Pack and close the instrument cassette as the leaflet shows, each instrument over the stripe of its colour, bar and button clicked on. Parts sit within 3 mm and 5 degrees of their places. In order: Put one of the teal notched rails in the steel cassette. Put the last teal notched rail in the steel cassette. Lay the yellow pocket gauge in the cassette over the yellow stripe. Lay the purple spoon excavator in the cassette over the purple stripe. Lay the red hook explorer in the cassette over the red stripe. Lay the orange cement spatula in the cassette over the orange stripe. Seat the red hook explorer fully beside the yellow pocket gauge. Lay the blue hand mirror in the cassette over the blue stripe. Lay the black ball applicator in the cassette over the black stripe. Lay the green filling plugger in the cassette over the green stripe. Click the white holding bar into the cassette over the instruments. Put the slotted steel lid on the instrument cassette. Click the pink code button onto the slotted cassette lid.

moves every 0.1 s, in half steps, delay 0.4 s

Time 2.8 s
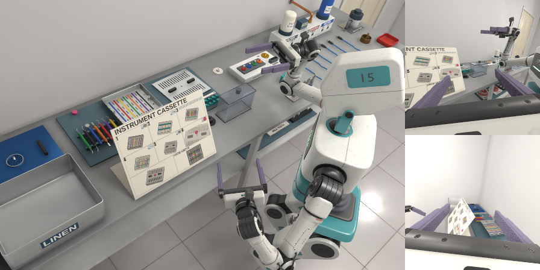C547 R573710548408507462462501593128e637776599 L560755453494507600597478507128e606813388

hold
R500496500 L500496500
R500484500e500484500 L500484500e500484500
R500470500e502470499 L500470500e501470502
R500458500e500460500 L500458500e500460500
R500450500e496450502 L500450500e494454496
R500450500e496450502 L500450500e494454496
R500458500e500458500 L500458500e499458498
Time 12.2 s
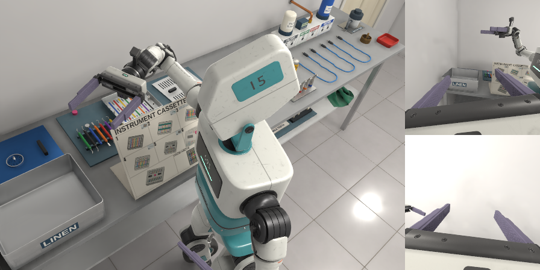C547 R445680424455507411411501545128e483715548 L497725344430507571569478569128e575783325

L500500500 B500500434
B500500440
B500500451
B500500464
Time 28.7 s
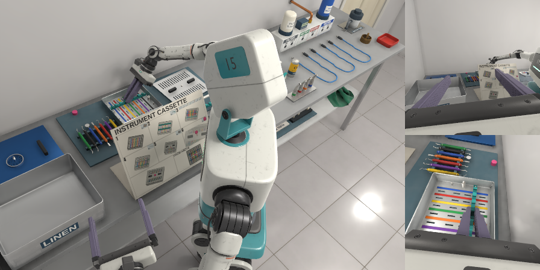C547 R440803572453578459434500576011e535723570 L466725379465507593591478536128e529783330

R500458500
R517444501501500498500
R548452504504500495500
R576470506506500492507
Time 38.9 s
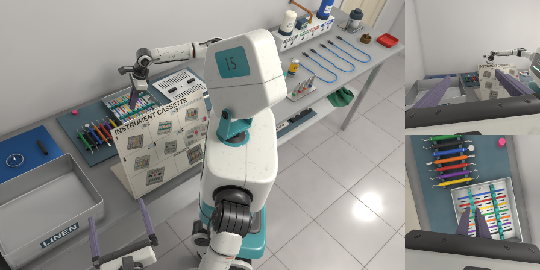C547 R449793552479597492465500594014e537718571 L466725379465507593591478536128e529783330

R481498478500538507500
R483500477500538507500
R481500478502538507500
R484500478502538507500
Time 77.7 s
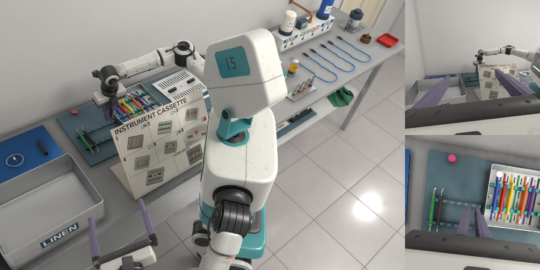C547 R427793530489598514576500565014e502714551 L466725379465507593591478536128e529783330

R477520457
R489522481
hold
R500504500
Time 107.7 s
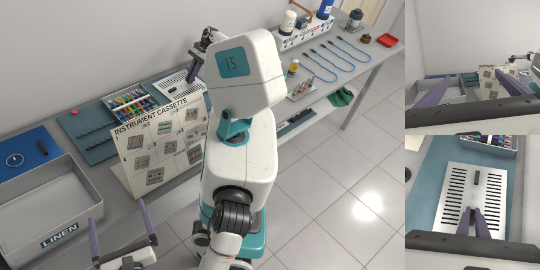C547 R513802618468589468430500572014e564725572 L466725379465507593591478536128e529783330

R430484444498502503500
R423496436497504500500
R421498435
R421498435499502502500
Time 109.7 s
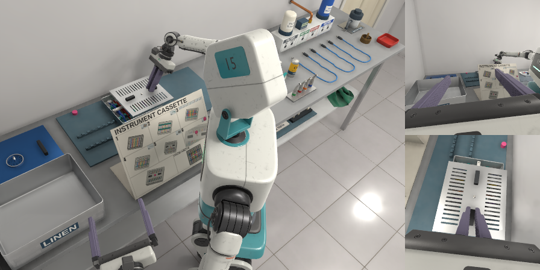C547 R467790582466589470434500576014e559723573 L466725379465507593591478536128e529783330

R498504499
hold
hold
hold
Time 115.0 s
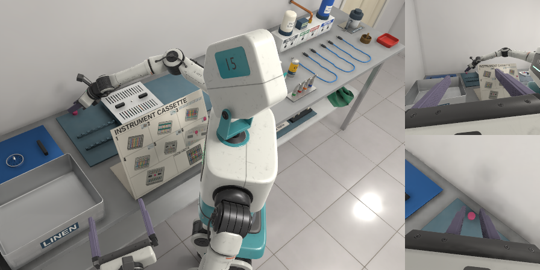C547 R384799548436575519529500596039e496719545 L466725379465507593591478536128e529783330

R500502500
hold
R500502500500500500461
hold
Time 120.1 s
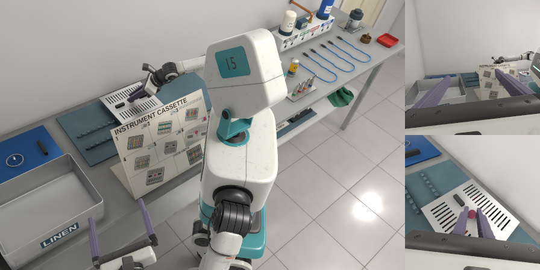C547 R446793566433574508512499599023e562724573 L466725379465507593591478536128e529783330

R500516500
R500522500
R502528501
R502534501
R502540501
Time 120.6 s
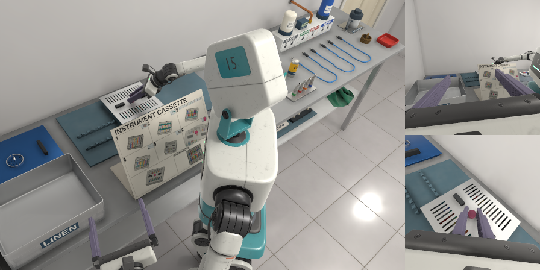C547 R445794566433574508512499599023e562724573 L466725379465507593591478536128e529783330

R502546501498500493500
R502546501
R504544501
hold
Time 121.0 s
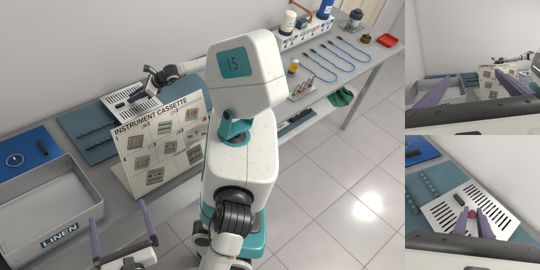C547 R445794566431572509512499599023e562724573 L466725379465507593591478535128e529783330

hold
hold
R503522500
R503504500
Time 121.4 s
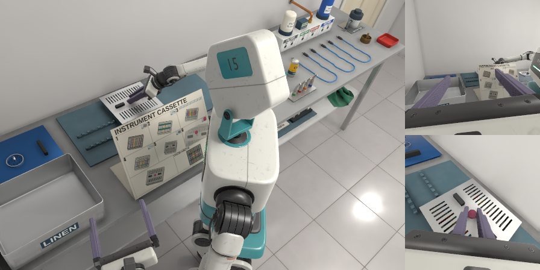C547 R445795566430571509512499599023e562724573 L467725379465507593591478535128e529783330

R503496500
R502490501
R500490500
hold
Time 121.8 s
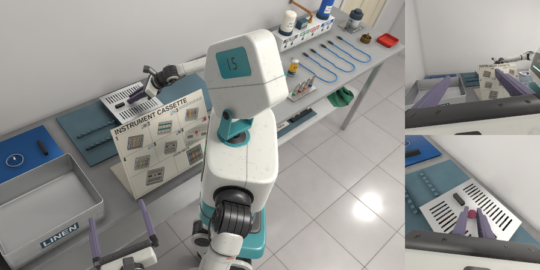C547 R445795566432573508512499599023e562724573 L466725379465507593591478536128e529783330

hold
R500506500
R500510500500500500510
R500508500
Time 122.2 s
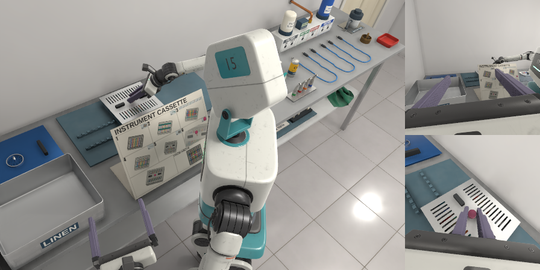C547 R446793566433574508512500599023e562724573 L466725379465507593591478536128e529783330

hold
hold
hold
hold
hold
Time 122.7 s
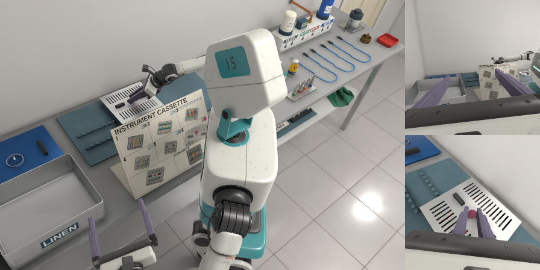C547 R446795566433574508512500599023e562724573 L466725379465507593591478536128e529783330

hold
R500482500
R500466500
R502474501
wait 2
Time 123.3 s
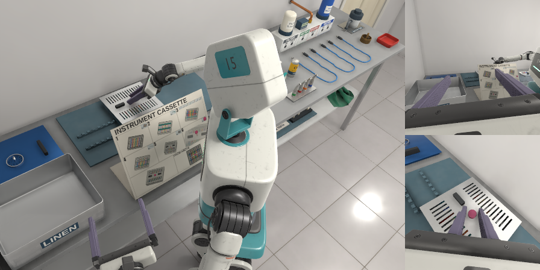C547 R446795566433574508512500599033e562724573 L466725379465507593591478536128e529783330

R498500499500500500467
hold
hold
hold
hold
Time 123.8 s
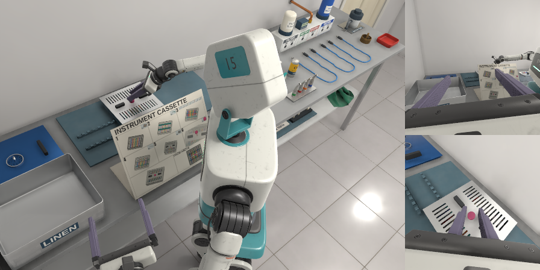C547 R446790566433574508512500599033e563724573 L466725379465507593591478536128e529783330

hold
hold
hold
hold
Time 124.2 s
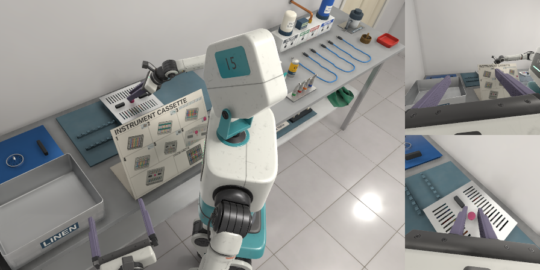C547 R446790566433574508512500599018e563724573 L466725379465507593591478536128e529783330

hold
R500506500
R500512500
R500518500
R502520501
R502528501
R502536501
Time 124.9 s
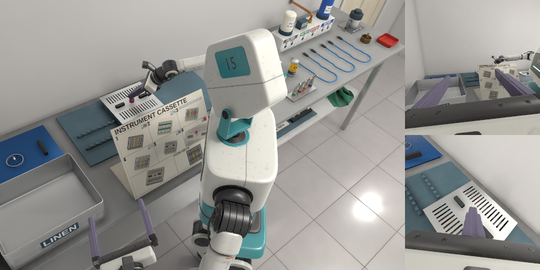C547 R446790566433574508512500599000e563724573 L466725379465507593591478536128e529783330

R503546502
R505554504
R514560505
R517568508
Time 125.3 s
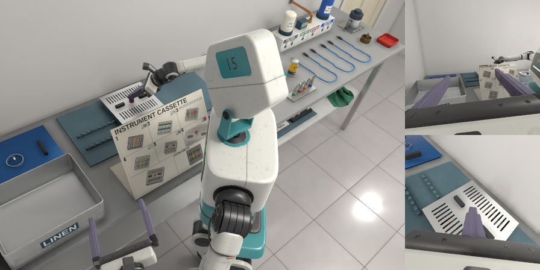C547 R445791566432573508512499599000e563724573 L466725379465507593591478535128e529783330

R517570508
hold
hold
hold
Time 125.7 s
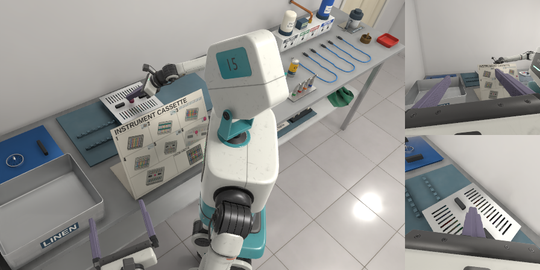C547 R443792565429570508511499599000e562724573 L467725378465507593591478536128e529783330

R514528505497502488500
R502502501499502492500
R499484502500502490500
R499472502499502489500
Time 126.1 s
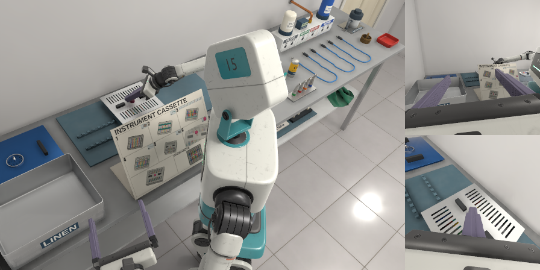C547 R442793564428569508510499600000e560724573 L466725378465507593591478536128e529783330

R500478497
R500494497
R498500499
hold
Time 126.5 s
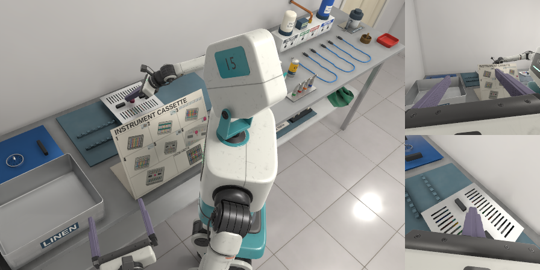C547 R442792565431572508511499599000e560724573 L466725379465507593591478535128e529783330

R500500500
hold
R509502504500502500536
R524502511
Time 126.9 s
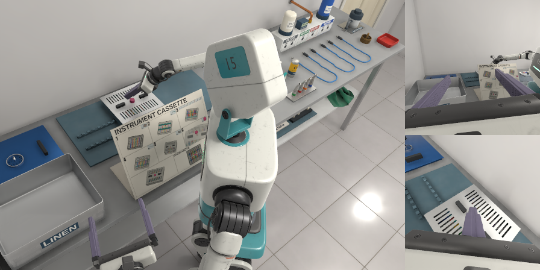C547 R442789564433574508511500599000e559723573 L466725379465507593591478536128e529783330

R527502511
R515502507
hold
hold
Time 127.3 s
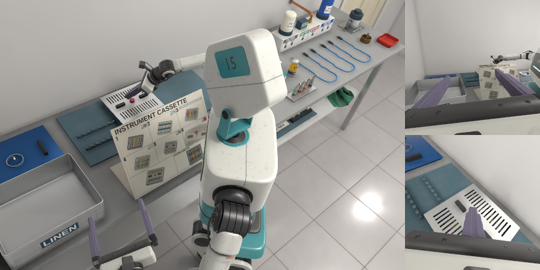C547 R443790565433574508512500599000e560723573 L466725379465507593591478536128e529783330

hold
hold
hold
hold
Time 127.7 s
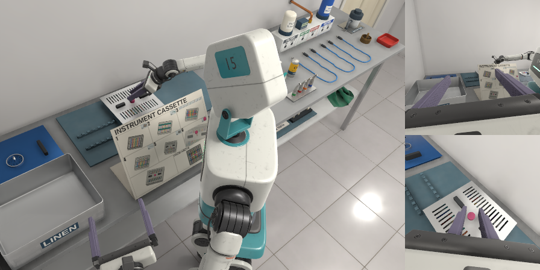C547 R446790566433574508512500599034e564724572 L466725379465507593591478536128e529783330

R500504500
R501510498
R501516498
R500518500
R500516500
R500510500
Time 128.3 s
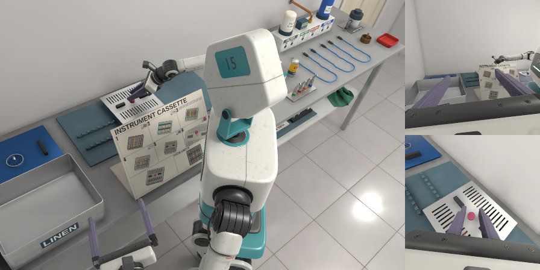C547 R446790566433574508512500599036e563724573 L466725379465507593591478536128e529783330

hold
R500502500
R500502500501500498464
hold
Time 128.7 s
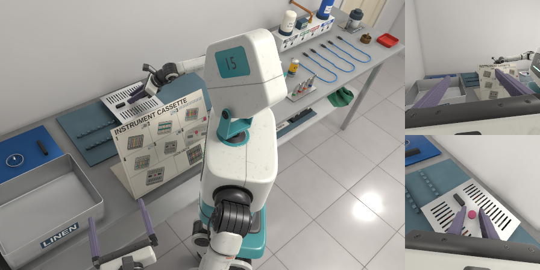C547 R446794566433574508512500599036e563724573 L466725379465507593591478536128e529783330

hold
hold
hold
hold
R500496500
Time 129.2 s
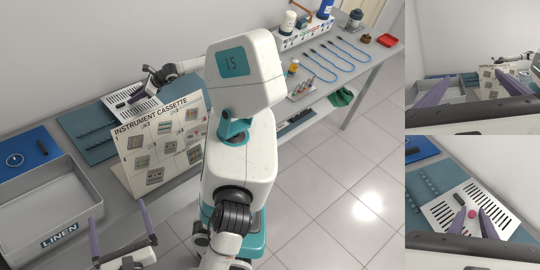C547 R446794566434575508512499599028e562724573 L466725379465507593591478536128e529783330

R500494500
hold
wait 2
R500500500
R500502500500500503510
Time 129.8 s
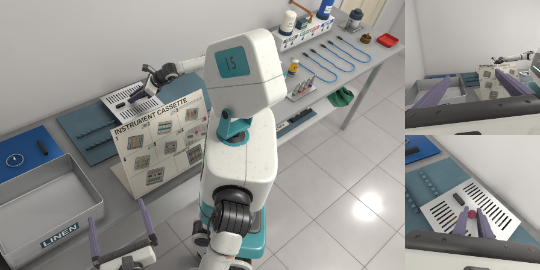C547 R446794566434575508512499599023e562724573 L466725379465507593591478536128e529783330

hold
R503500500500500500500
hold
R500502500
hold
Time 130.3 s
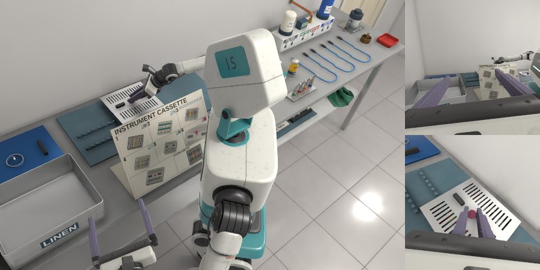C547 R446794566434574509512499599023e562724573 L466725379465507593591478536128e529783330

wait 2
R501482498
R504460501500500500540
R516442509500500500540
R531434519500500500540
R549434528500500500540e561526486
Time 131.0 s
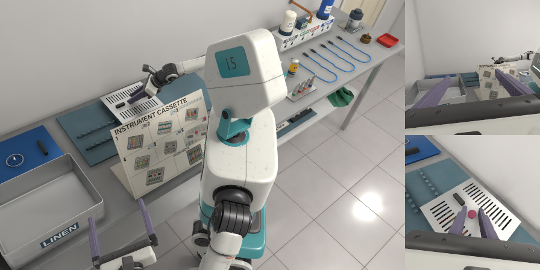C547 R446794566433574509512499599033e562724573 L466725379465507593591478536128e529783330

R563442536500500500540e567532481
R566446538500500500540
R565450537500500500540
R549462528498500499540
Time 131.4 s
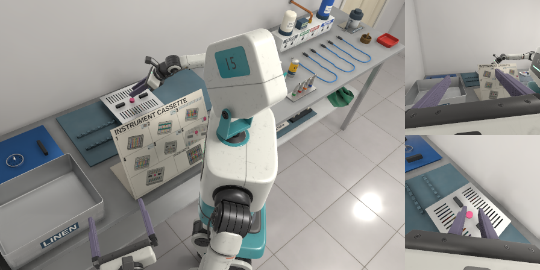C547 R448785568433574509512499599033e569725572 L466725379465507593591478536128e529783330

R531476519498500499540
R513488510500500500525
hold
R500500500
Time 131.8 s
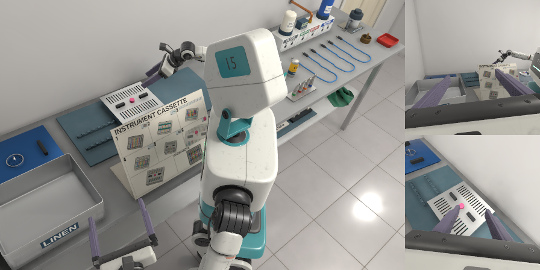C547 R464770576433574509512499599081e583731567 L466725379465507593591478536128e529783330

hold
hold
hold
hold
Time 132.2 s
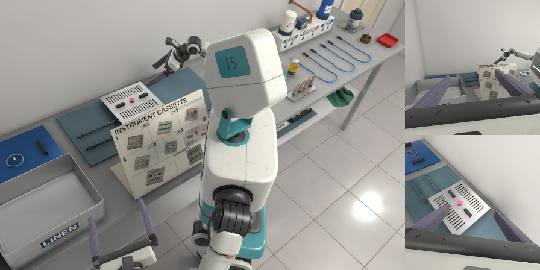C547 R468767579433574509512499599128e586732566 L466725379465507593591478536128e529783330

hold
hold
hold
hold
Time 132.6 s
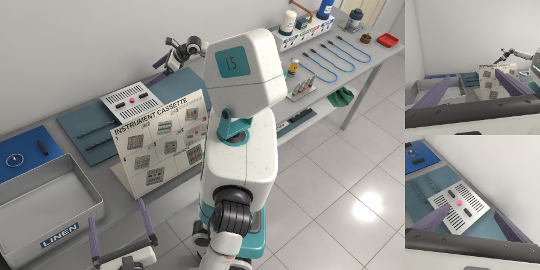C547 R468767579433574509512499599128e586732566 L466725379465507593591478536128e529783330

hold
hold
hold
hold
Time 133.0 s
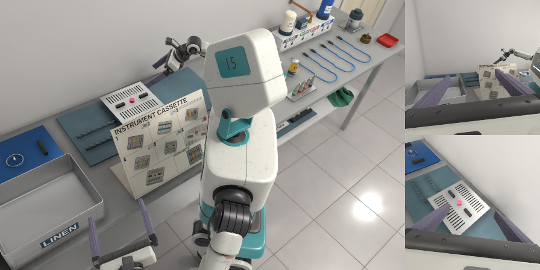C547 R468767579433574509512499599128e586732566 L466725379465507593591478536128e529783330

done
